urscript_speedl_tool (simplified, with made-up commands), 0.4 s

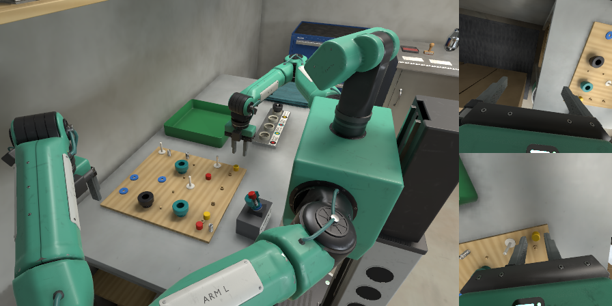R 54 675 912, 2 100 0, 91 -1 -40, 34. L -325 489 421, -1 100 0, 35 0 94, 110. Camera 767, 1 60 80, 100 -2 0

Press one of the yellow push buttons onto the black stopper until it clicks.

right: speedl(in_tool([-0.059, -0.002, -0.001, 0.00, 0.00, 0.00]), a=5)
right: rq_move(176)
left: speedl(in_tool([0.000, 0.000, 0.000, 0.00, 0.00, 0.00]), a=5)
left: rq_move(0)
